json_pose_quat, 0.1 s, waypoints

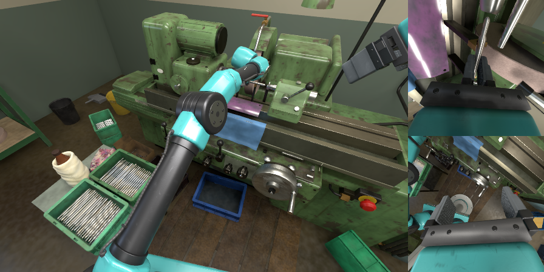R 416 -235 730, 54 18 -82, 44 -89 10, 94. L 911 -45 428, 61 -18 -77, 74 -22 64, 10. Camera 50 15 864, 69 13 -71, 18 -98 0
{"right": {"position": [0.416, -0.235, 0.730], "rotation": [0.022, -0.926, -0.232, -0.299], "gripper": 0.094}, "left": {"position": [0.911, -0.045, 0.428], "rotation": [0.271, 0.754, 0.563, 0.202], "gripper": 0.010}}

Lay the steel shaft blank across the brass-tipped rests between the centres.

{"left": {"position": [0.911, -0.045, 0.430], "rotation": [0.272, 0.754, 0.564, 0.201], "gripper": 0.000}}
